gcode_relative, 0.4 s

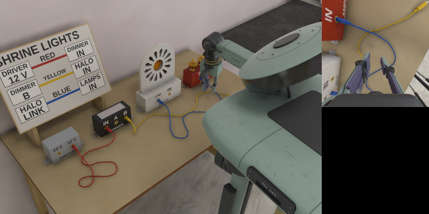R 703 -299 89, 4 -8 -100, -92 -39 0, 28. Base. Camera -246 599 1040, 64 -43 -64, -55 -83 0

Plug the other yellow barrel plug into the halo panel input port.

G91 G1 X-33.7 Y-102.1 Z-2.0 A0.0 B0.0 C-37.0 S28.0
